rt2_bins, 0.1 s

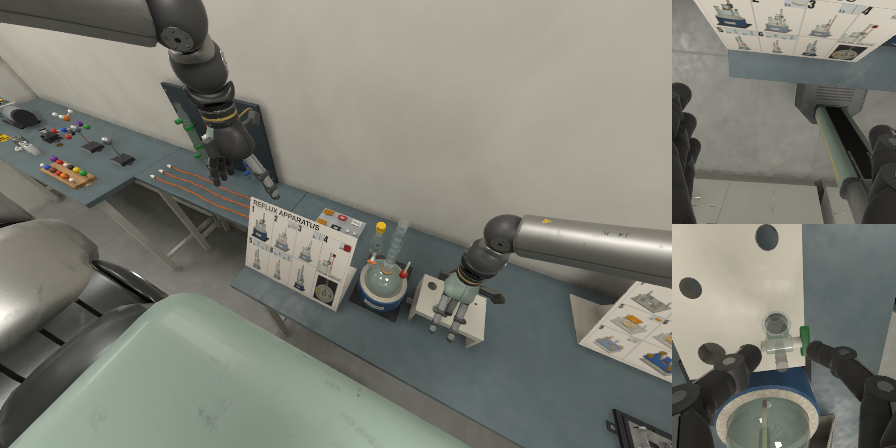R 480 -150 172, -9 1 -100, -100 2 9, 33, tips 0 -26 145, 23 103 129, 0 25 147, -23 103 129. L 398 393 488, 0 0 -100, 0 -100 0, 126, tips 0 76 145, 23 -74 147, 0 -74 147, -23 -74 147. Base. Camera 125 34 828, 57 28 -77, 43 -90 0

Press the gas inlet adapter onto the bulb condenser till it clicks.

0 128 128 128 128 128 128 187 128 128 128 128 128 128 128 128 128 128 128 128 128 128 128 128 128 128 0 128 128 128 128 128 128 128 128 128 128 128 128 128 128 128
